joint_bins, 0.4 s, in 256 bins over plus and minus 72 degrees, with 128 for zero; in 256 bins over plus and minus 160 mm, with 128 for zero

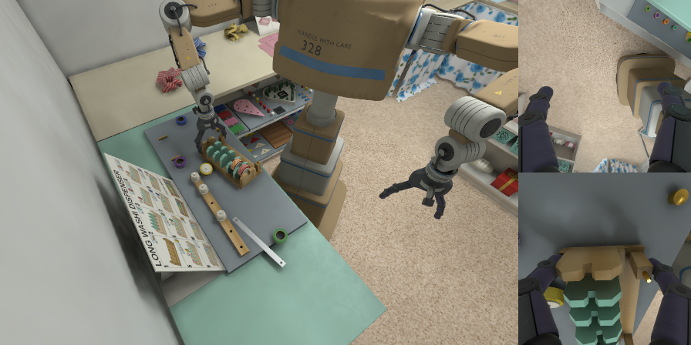R joints 87 50 -122 104 -56 -10 -16, 334 -354 858, 0 1 -100, -92 38 0, 102, tips 0 -59 147, 0 60 148. L joints 115 44 -128 97 -67 15 -131, 405 372 1009, 0 0 -100, 0 -100 0, 126, tips 0 75 146, 0 -74 147. Torso joints 591. Base. Camera 948 159 1675, -55 -26 -80, -44 90 0

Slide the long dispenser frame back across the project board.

128 147 127 127 130 129 109 178 128 128 128 128 128 128 128 128 128 128 128 128 128 255 128 128 128 128 128 128 128 128 128 128
